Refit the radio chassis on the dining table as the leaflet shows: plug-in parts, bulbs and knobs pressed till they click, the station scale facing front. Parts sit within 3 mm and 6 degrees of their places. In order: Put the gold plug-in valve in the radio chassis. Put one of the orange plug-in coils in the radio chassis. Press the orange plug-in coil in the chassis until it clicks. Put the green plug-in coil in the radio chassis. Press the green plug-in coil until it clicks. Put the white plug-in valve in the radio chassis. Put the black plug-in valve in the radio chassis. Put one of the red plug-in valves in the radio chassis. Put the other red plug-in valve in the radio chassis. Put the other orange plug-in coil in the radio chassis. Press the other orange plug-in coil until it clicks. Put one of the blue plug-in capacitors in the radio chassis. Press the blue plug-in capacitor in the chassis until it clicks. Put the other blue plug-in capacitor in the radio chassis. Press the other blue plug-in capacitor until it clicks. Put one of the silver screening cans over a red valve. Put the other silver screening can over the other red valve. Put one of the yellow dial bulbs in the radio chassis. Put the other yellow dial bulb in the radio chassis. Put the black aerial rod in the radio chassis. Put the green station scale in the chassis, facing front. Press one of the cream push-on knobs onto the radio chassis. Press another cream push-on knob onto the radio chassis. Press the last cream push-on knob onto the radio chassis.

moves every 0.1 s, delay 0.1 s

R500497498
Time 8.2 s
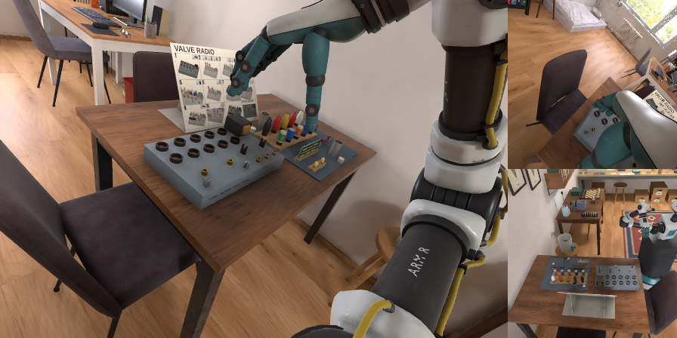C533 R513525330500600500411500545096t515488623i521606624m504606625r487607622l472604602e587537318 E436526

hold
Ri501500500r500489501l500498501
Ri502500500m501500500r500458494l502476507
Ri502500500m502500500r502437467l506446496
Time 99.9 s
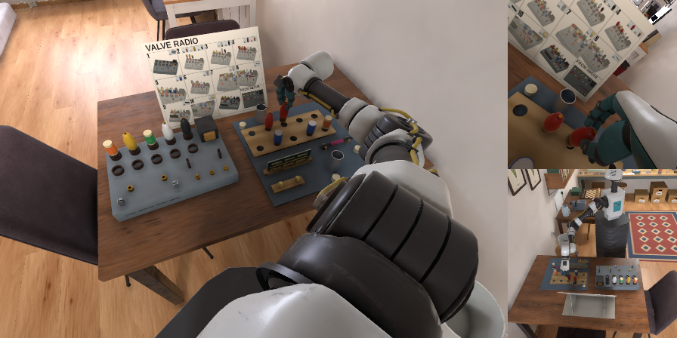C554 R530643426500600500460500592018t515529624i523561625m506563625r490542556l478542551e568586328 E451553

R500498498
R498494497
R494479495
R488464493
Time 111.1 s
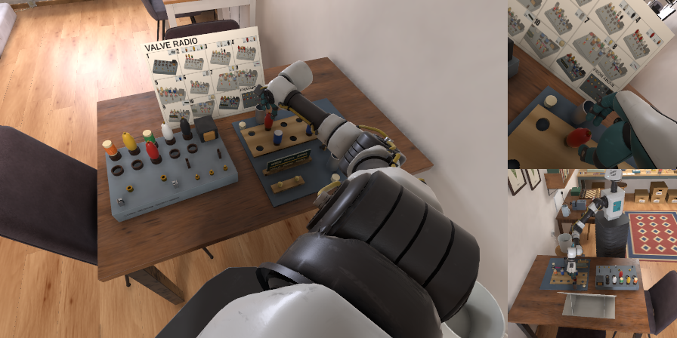C554 R517649422500600500461500592037t515520624i524573625m506573625r490540566l479539559e559597326 E451553

hold
hold
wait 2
Rt500505500i499496500m500495500
hold
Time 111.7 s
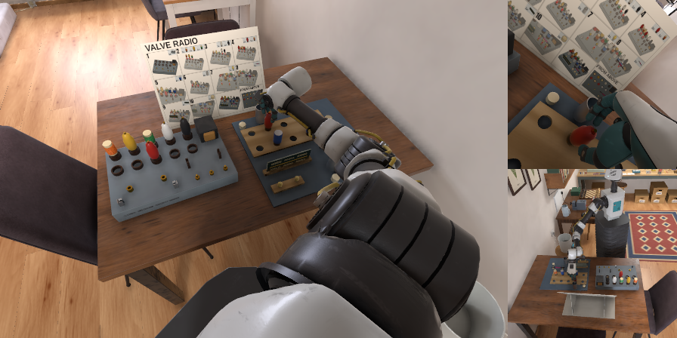C554 R517652422500600500461500592037t515520624i524573625m506573625r490540566l479539559e558598325 E451553

Rt500505500i500496500m500495500
Rt500504500i500496500m500495500
Rt500504500m500495500
Rt500504500i500496500m500495500
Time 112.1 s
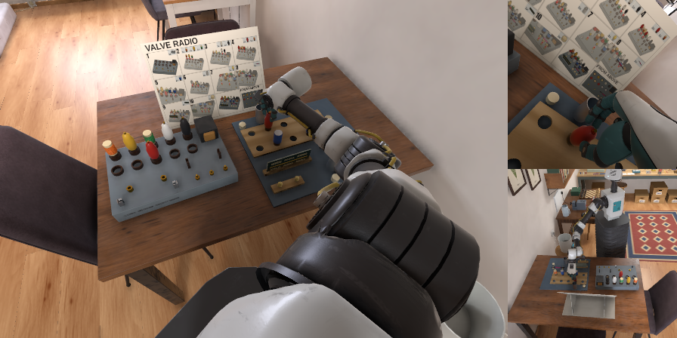C554 R517652422500600500461500592026t515526624i524568625m506566625r490540566l479539559e558598325 E451553

Rt500504500i500496500m500498500
Rt500499500m500500499
Ri500496501
Rt500505499i500499500m500497499
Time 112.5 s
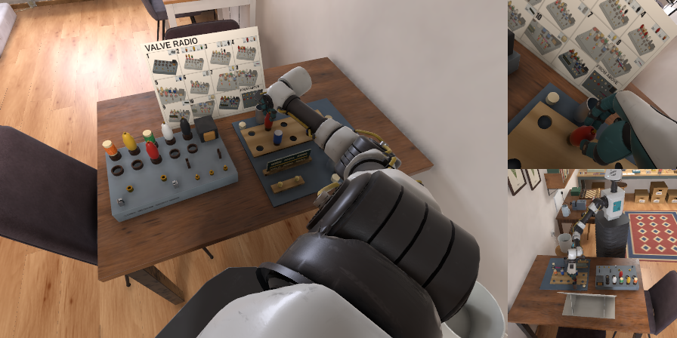C554 R517652422500600500461500592021t515528625i524564625m506564626r490540566l479539559e558598325 E451553

Rt501514497i499497499m500494499r500500498l500500498
Rt501516496i499496498m500493498r500500497
R498491498500499500500i499495498r500500497l501500497
R496477497i499494498m499491497r500500497
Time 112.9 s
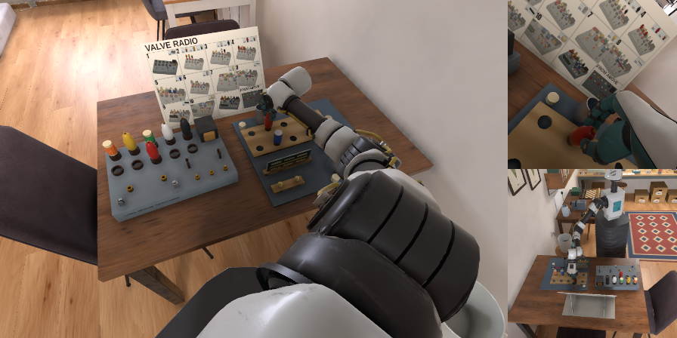C554 R517652422500600500461500592019t515530624i524563626m506564626r490540565l479539558e558598325 E451553

R489467494500497500500r500500497l501501498
R478467488500494500500t501514496i499494498r500500497l500500498
R466471482500492500500m500491496r500500497l500500498
R457473478500490500500l500500498
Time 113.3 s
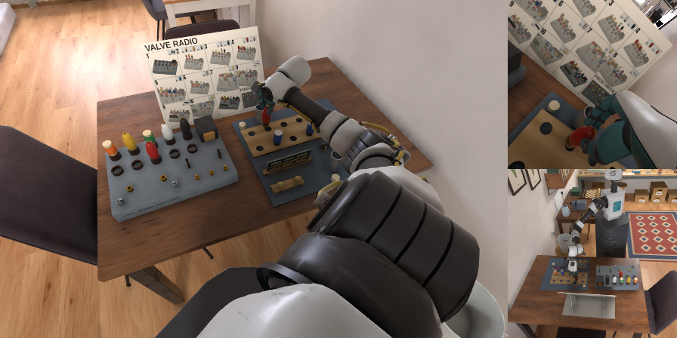C554 R512642420500600500457500590018t515530624i523562625m506563626r490540561l479540555e561595326 E451553

R453474477500488500500r500501498l500501498
R453475476500488500500t501516495i499494498m500490496r500501498l500501498
R452475476499488500500t501517495i499493498
R453475476499488500500r500501499l500501499
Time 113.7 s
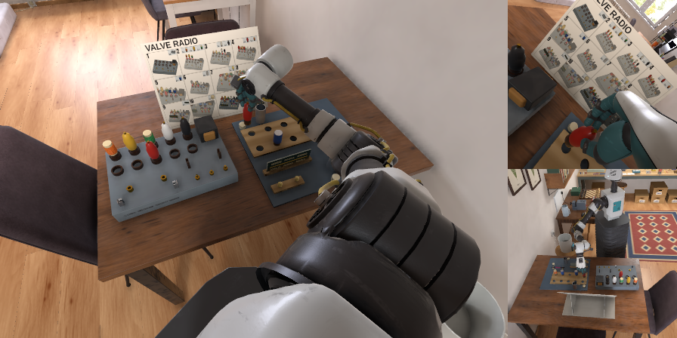C554 R494632411500600501444499583017t515530624i523562625m506563626r490541558l479541552e555598327 E451553

R451475476500488500500t502518494m500489495l500501499
R451477475500488500500r499501499
R451481475500488500500r499501499
R450484475500487500500r500501499
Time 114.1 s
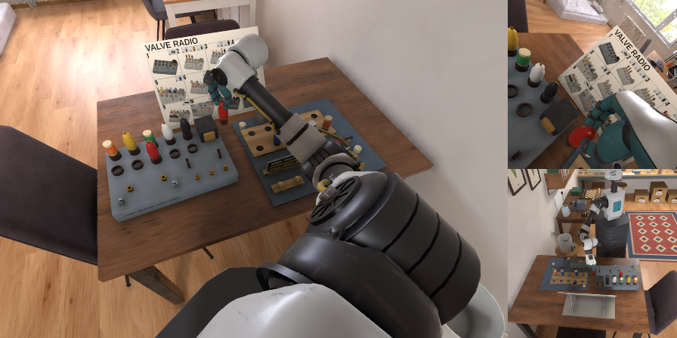C554 R475623402500600500431500572017t515530624i524562625m507563626r490542557l478542551e540604327 E451553

R449487474500487500500
R448487473500487500500
R449487473500487500500
R449487474500487500500
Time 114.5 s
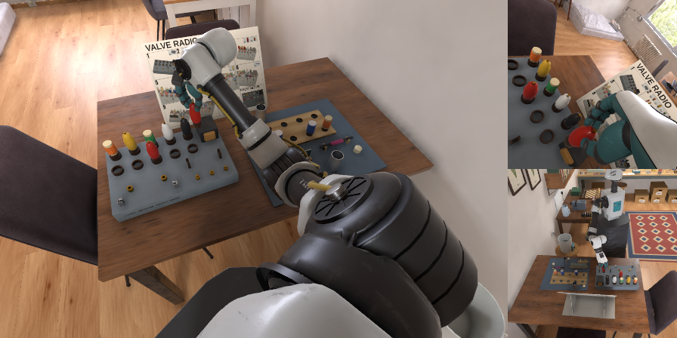C554 R455618392500600500419500559017t515530624i524562625m507564626r490542556l478542551e518609324 E451553

R449487474500487500500
R450487474500488500500
R449489473500488500500
R449494473500487500500
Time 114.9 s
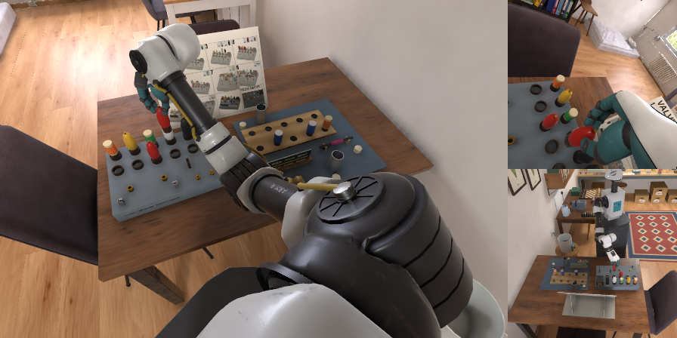C554 R435614382500600500410500543017t515530624i524562625m507564626r490542556l478542551e497607319 E451553

R450503474500487501500
R452513476500488501500t501517495m499488495r499501500
R454522476500489500500
R455526477500489500500
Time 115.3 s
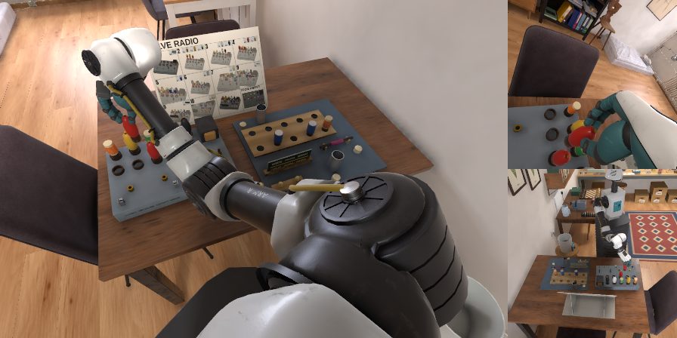C554 R415615372500600500404500527017t515530624i524562625m507563626r490543556l478542551e482602312 E451553

R460528479501490501500
R469530483501492501500
R481531488500495501500
R491530494
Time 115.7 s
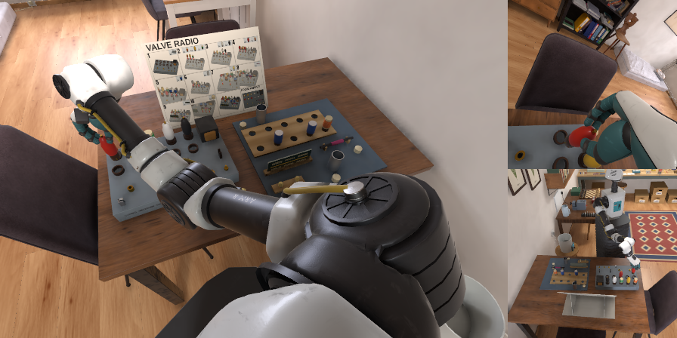C554 R401625365500600500401500515017t515530624i524562625m506563626r490543556l478542551e474599306 E451553

R498523498
R500511499501500500500
hold
hold
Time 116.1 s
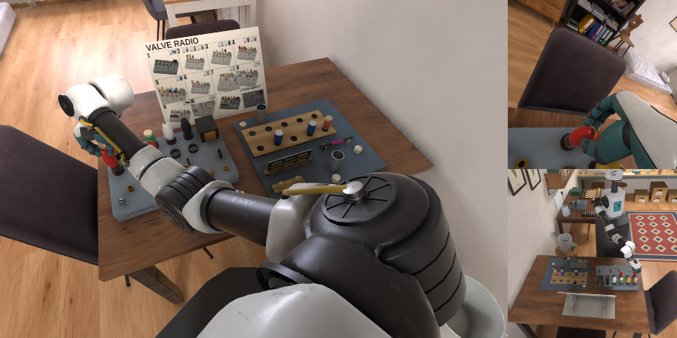C554 R397637363500600500401500512017t515530624i524562625m506563626r490543556l478542551e473600305 E451553

Rm499487494
hold
hold
R501498499
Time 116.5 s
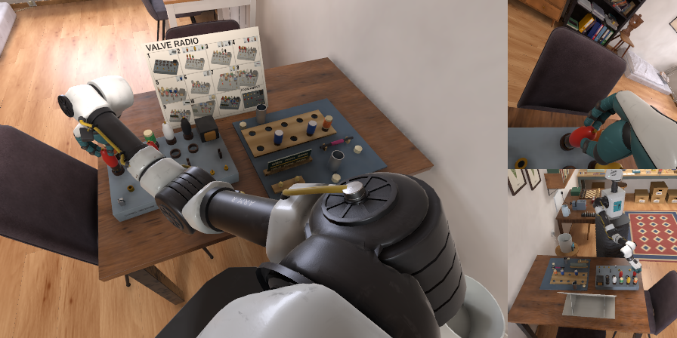C554 R397637363500600500401500511017t515530624i524562625m506563626r490543556l478542551e473600305 E451553

hold
R501498499
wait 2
R501499498500500502500
R502500497500500504500
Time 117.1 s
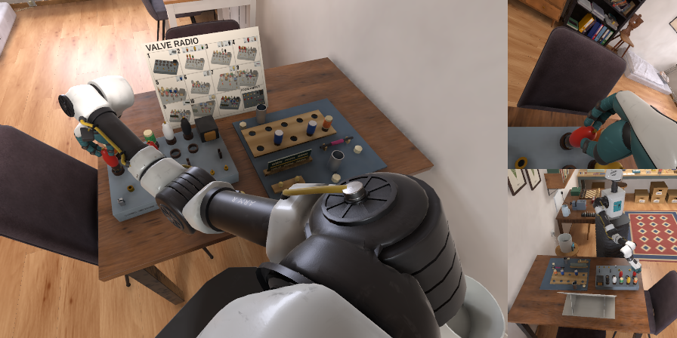C554 R397637363500600500401500512017t515530624i523562625m505563626r490543556l478542551e473600305 E451553

R502501498
R501501499501500502500
R500502499
R500504498
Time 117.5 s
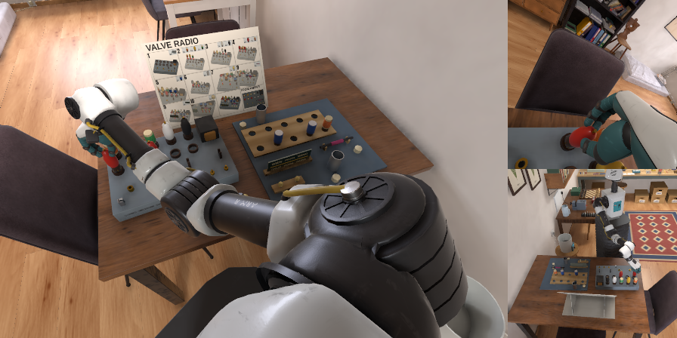C554 R397637363496600500401496512017t515530624i523562625m505563625r490543556l478542551e475602304 E451553

R500505498
R500505498
R500502498
R500499499500500500500
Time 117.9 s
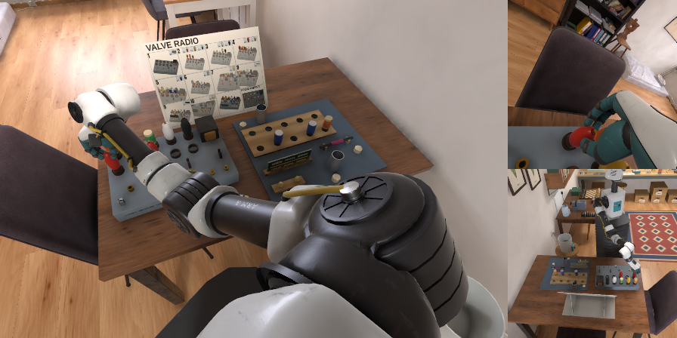C554 R397640363496600501401496511017t515530624i523562625m505563625r490543556l478542551e476603304 E451553

hold
R500498499
hold
R500501498t501525491i499490497m500483491
R501506498t502529489i498488496m500482490
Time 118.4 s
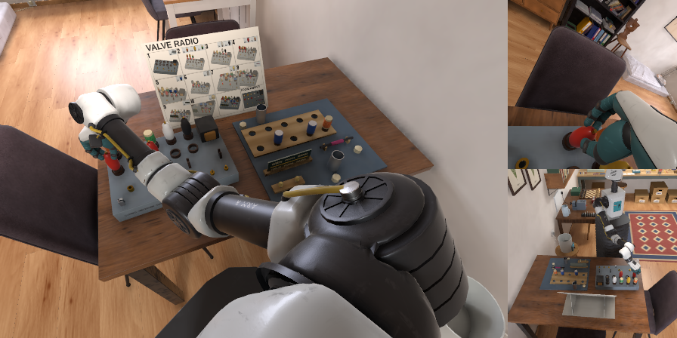C554 R397640363496600500401496512017t515530624i523562625m505563625r490543556l478542551e476603304 E451553

R502513497i498488496m499481490
R503521496t502530488m499481490
R504525496
R504525496t505531487i498488495m501484493
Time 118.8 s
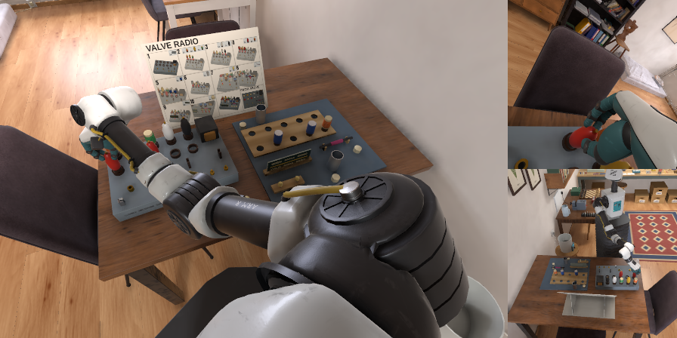C554 R396641364494600502401494512016t514531624i524560625m505563625r490543556l478542551e475603305 E451553

hold
hold
hold
R502515498
R501507499
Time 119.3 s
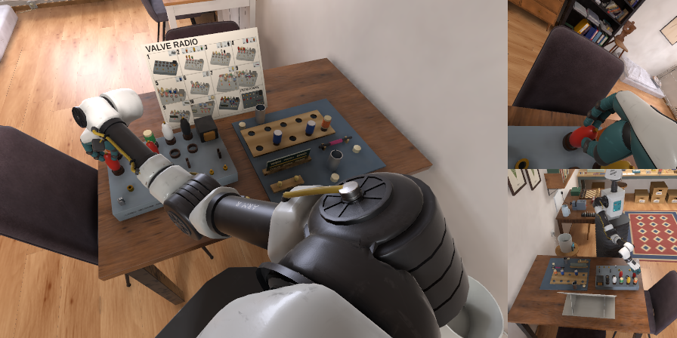C554 R396642365493600503401493512016t515531624i524561624m507564625r490543556l478542551e475604305 E451553

R500501499
R500496499
R500496499
R500496499
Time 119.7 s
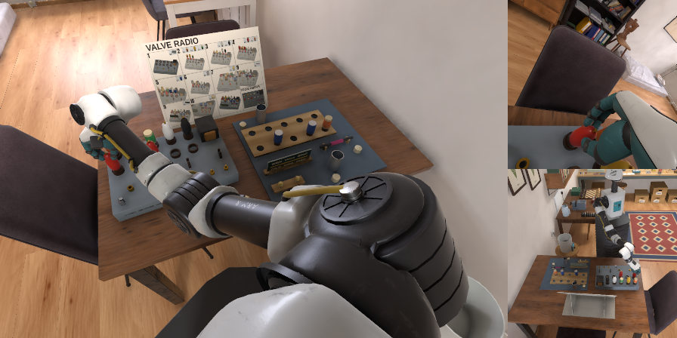C554 R397641363496600501401496512016t515531624i524561624m507564626r490543556l478542551e476603304 E451553

Rt503527489i497489496m499484493
Rt503530488i497487496m499483493
hold
Rt501516495i499493498m499491497
R500498499t500500499i500500499m500500499
R502490499500501500500t500498500i500502500m500502500
R505475500500502500500t500496500i500504500m501505500
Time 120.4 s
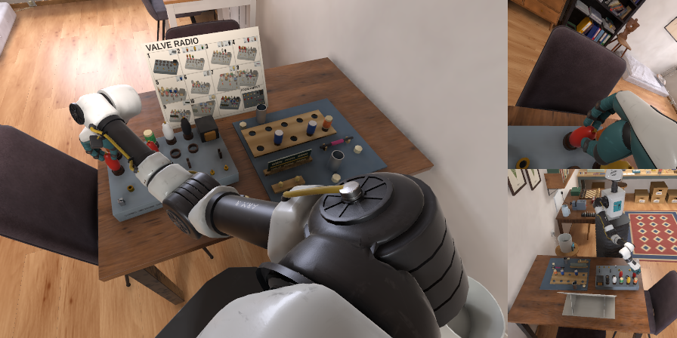C554 R397641363496600501401496511017t515530624i524562625m506564626r490543556l478542551e476603304 E451553

R514466503500505500500t500489500i500511500m500510500r500499502l500499501
R525470507500510500500t500489500i500511500r500500504l501497503
R536482511499514499500r500499504l500499504
R545491514499518499500r501497504l500499503
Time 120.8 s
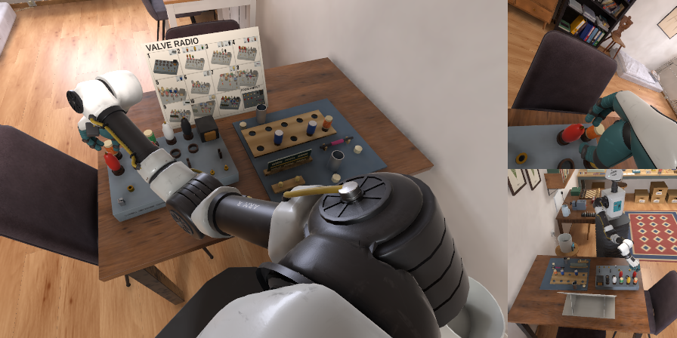C554 R402631365495600501402495519036t515521624i524572625m507574626r490542558l478540552e478605304 E451553

R549497515499519499500r500498504l500501504
R551499516500520500500r500499505
R550499516500520500500
R550500515499520499500l500500501
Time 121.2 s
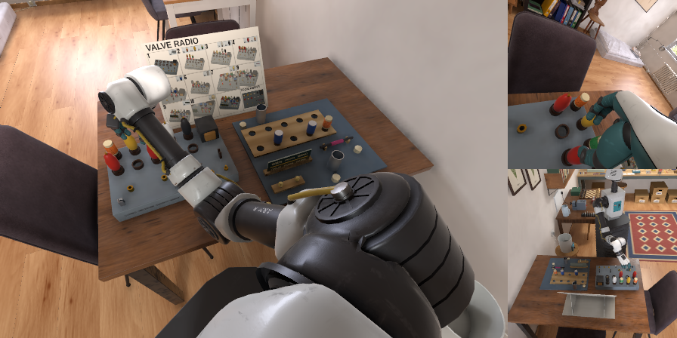C554 R421629371496600501410496543041t515518624i524574625m507575626r490540564l478540557e490613305 E451553

R550502515499520499500i499501501r500500501
R550503516500520499500
R549504516500520500500l501499501
R551504516500521500500
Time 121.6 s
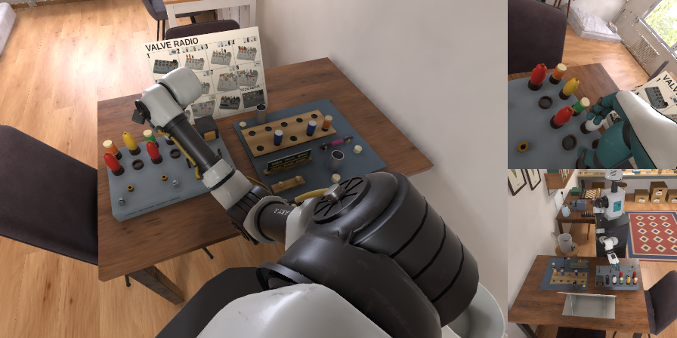C554 R441630378497600501425496566042t515518624i524576626m507575626r490540566l478540558e505619307 E451553

R551505516499520500500
R550504515499520499500
R549504515499520499500l500500501
R550504516500521499500
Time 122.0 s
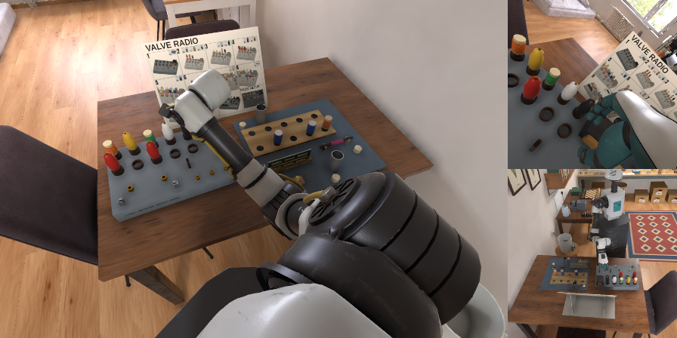C554 R461632385497600501447497584042t515518624i523576626m507575626r490540566l479539559e523620310 E451553

R550505516500520500500
R550504516500520500500
R551504516500520499500
R550504516500520499500
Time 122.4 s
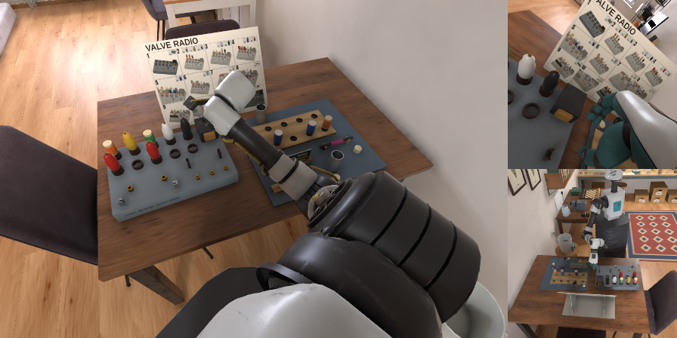C554 R478634391497600501469498595042t515518624i523576626m507575626r490540566l478539560e542616314 E451553

R549505515500520500500
R550504516500521500500
R549504516499520500500
R550504516499520499500
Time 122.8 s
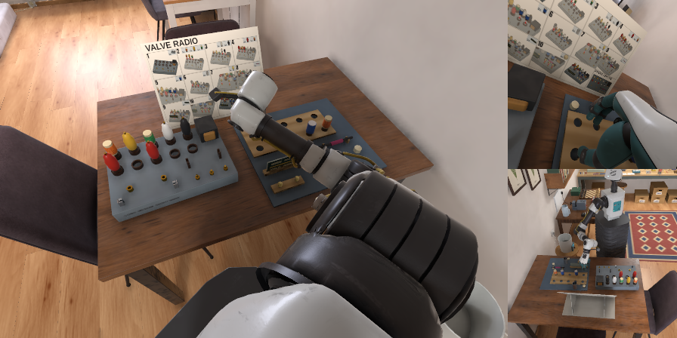C554 R501637398498600502500498600042t515518624i523576626m507575626r490540566l478539560e559606317 E451553

R550504516500520499500
R549504516500520500500
R549504516500520500500
R550504516500521499500
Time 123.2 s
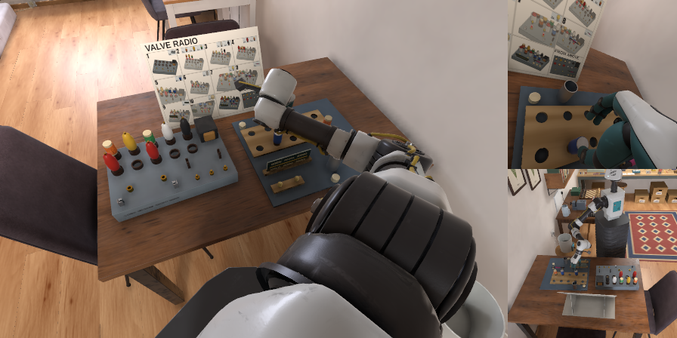C554 R521639405499600501528499596042t515518624i523576626m507575626r490540566l478539560e571593321 E451553

R550504516499520499500
R550504516499520500500
R549503516500520500500
R549504515500520499500
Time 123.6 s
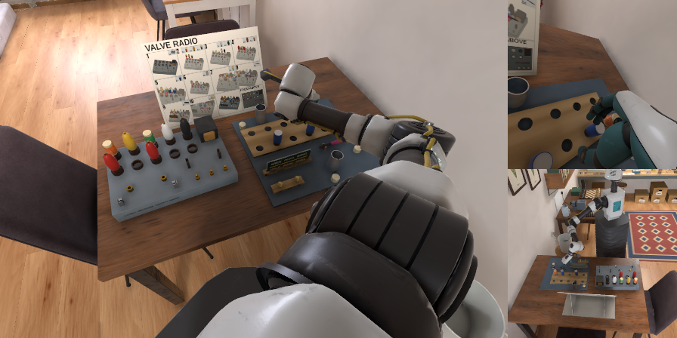C554 R541642412499600500553500585042t515518624i523576626m507575626r490540566l478539560e575584323 E451553

R550504515500520499500
R549505515500520499500
R544506514500518499500
R534511510500514499500
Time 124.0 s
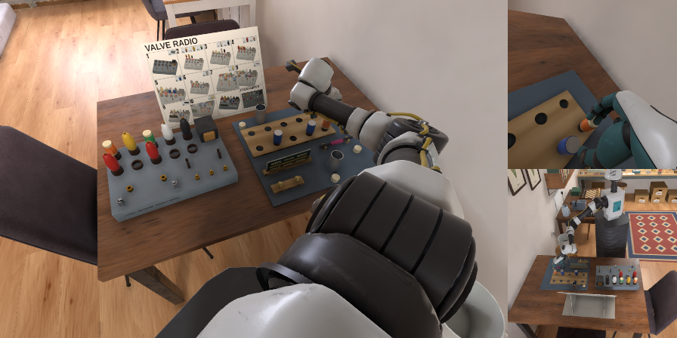C554 R561644419499600501575500566042t515518624i523576626m507575626r490540566l478539560e571586325 E451553

R521511505500509499500
hold
hold
hold
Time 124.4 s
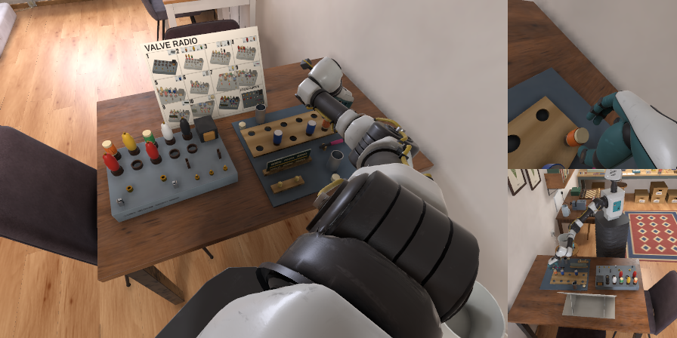C554 R571648422500600500584500555042t515518624i523576626m507575626r490540566l478539560e564591327 E451553

hold
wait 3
R499498498
hold
hold
